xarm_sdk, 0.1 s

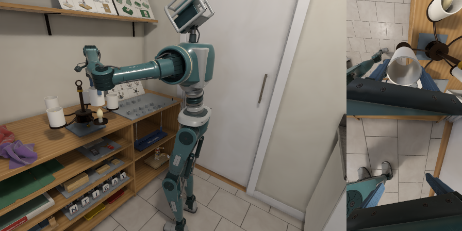R 83 -329 482, 0 0 -100, 0 -100 0, 110. L 479 281 1103, 0 -1 -100, 91 -42 0, 75. Base. Camera -291 1057 1421, 33 -85 -41, -92 -38 5
right.set_servo_cartesian([82.9, -329.0, 481.9, 179.9, -0.2, 0.2])
right.set_gripper_position(850)
left.set_servo_cartesian([479.0, 280.8, 1102.5, 179.7, 0.8, 65.5])
left.set_gripper_position(583)
base.move(0.0, 0.0, 0.0)

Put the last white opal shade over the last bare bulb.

right.set_servo_cartesian([82.7, -329.3, 482.0, 179.8, -0.2, 0.2])
left.set_servo_cartesian([477.7, 284.6, 1070.0, 179.7, 0.8, 66.0])
left.set_gripper_position(510)
base.move(-0.1, 0.0, 0.0)
